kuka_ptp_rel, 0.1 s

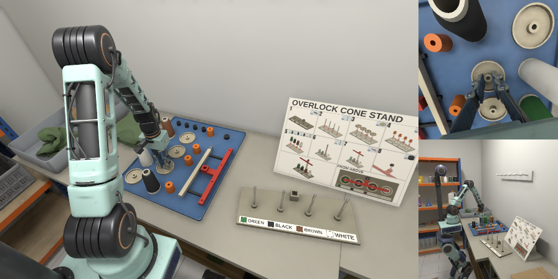R joints -15 35 4 117 -6 28 25, 437 134 29, 0 0 -100, 2 100 0, 19. Torso joints 352. Base. Camera -94 -318 757, 67 29 -68, 29 -95 -11

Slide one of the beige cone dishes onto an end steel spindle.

PTP_REL {A1 0.07, A2 -0.50, A3 0.08, A4 0.06, A5 0.06, A6 0.43, A7 -0.05}
GRIP(0.0)
